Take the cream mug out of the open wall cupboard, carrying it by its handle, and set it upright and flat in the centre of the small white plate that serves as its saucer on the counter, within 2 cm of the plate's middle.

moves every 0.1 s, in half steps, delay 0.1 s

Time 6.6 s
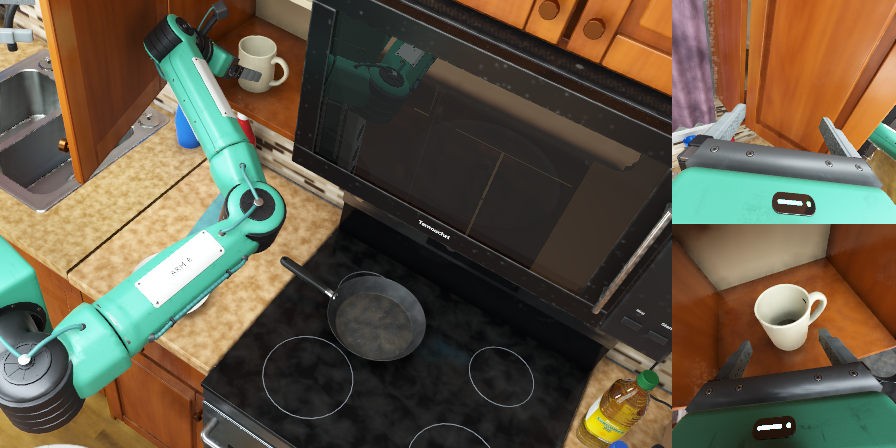C548 R481711544553559562576500435099e498707434 L395673510596507526527496404110e273726519

R553496448506472496472
R567500476506474496500
R563498499506478496481
R552500511504482497500
R543496512504486497493
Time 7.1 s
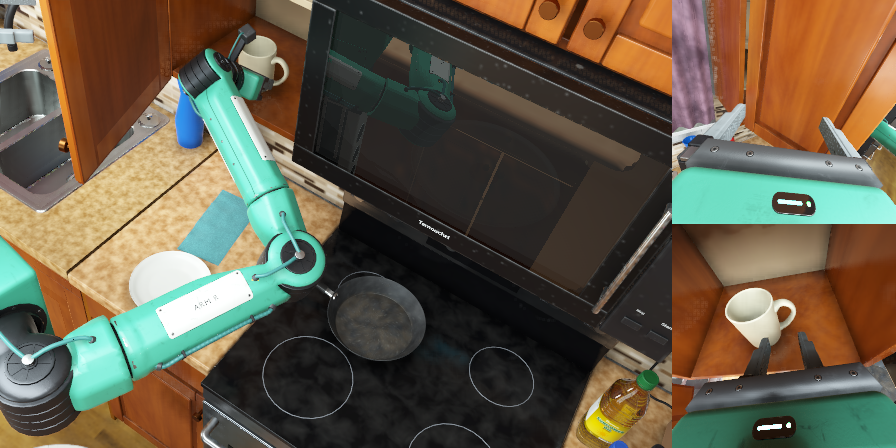C548 R494710534539553575589500454035e514713416 L395673510596507526527497404110e273726519

R531496506503490499500
R522498500503494499500
R512498497
R504498497500498500500
R499498497
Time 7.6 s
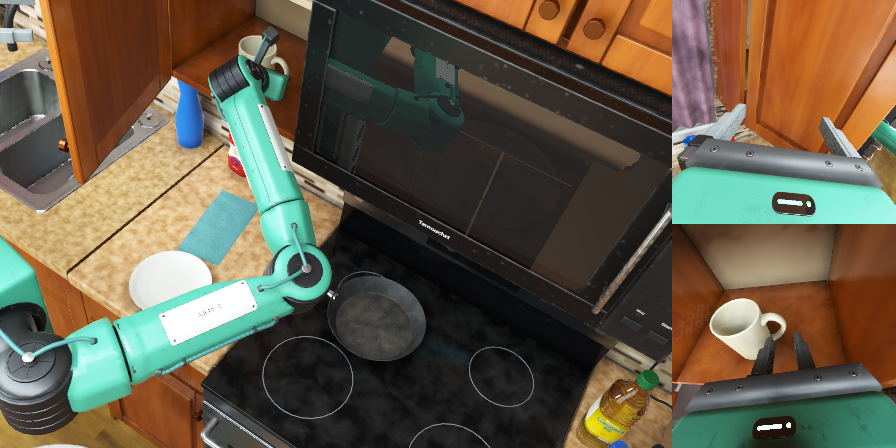C548 R501709536533551579592500462028e516715412 L395673510596507526527496404110e273726519

hold
R501500498
R506504507
R510508516500498500500
R513512524
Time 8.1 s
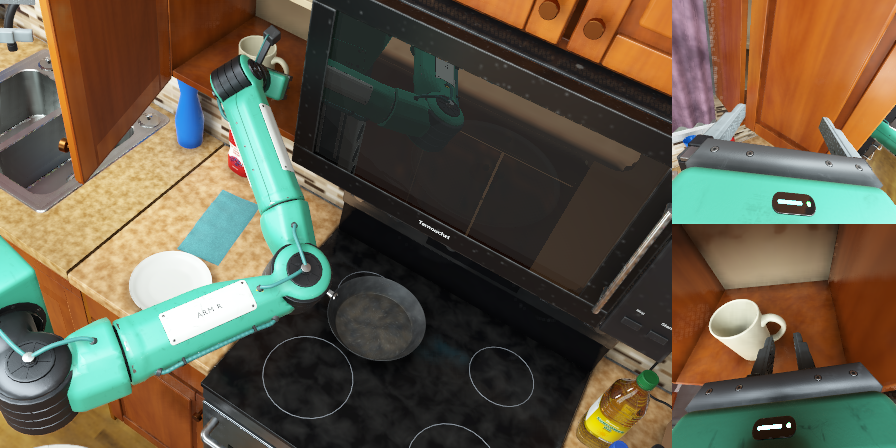C548 R502710538533551579593500462028e516715413 L395673510596507526527496404110e273726519

R515514529500498500500
R514512527
R509510522
R508508517
R507506512
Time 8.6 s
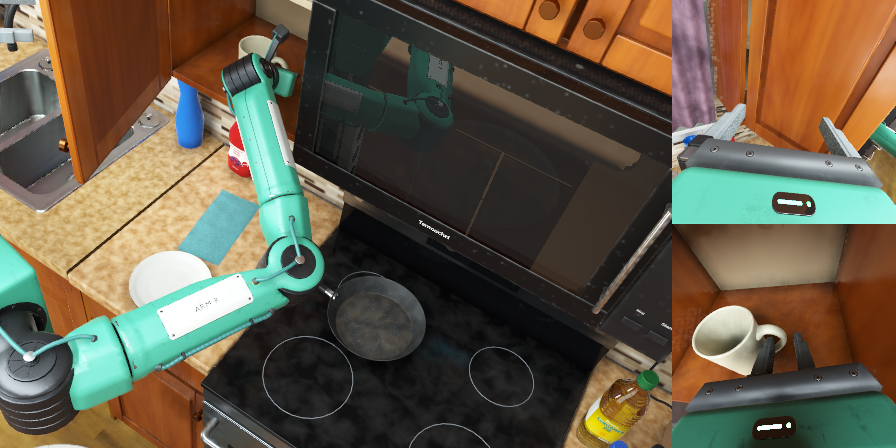C548 R505713545531552580593500464028e513716417 L395673511596507526527496404110e273726519

R505502504
hold
hold
R500498496500500500472
hold
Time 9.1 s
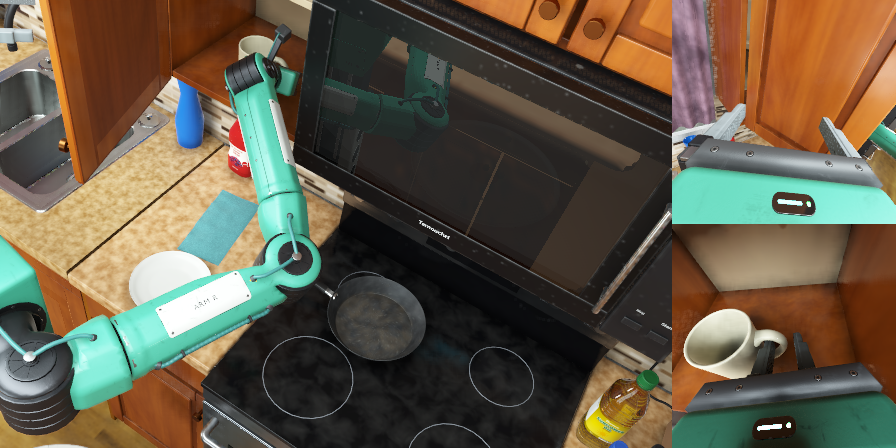C548 R506715548531551580593500464028e512717418 L395673510596507526527497404110e273726519

hold
hold
R501494494
R498484490
R497476488
